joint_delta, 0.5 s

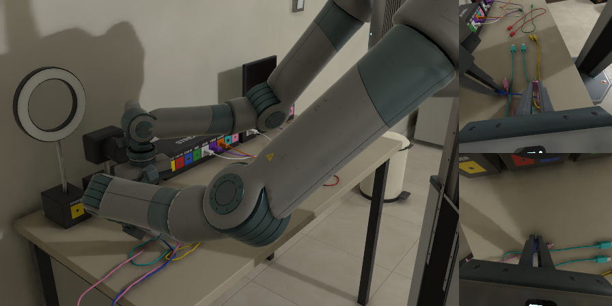R joints 30 12 -33 76 27 -96 84, 607 -154 785, -2 2 -100, -82 -57 0, 11. L joints 43 8 -61 56 86 -81 -98, 522 -58 807, -45 -54 -71, -77 63 1, 15. Torso joints 875. Base. Camera 397 848 1425, 1 -91 -41, -100 -1 0

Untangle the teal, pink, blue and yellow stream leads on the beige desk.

R492511508531504484507489 L500501500505500500503497 T499 B500500500
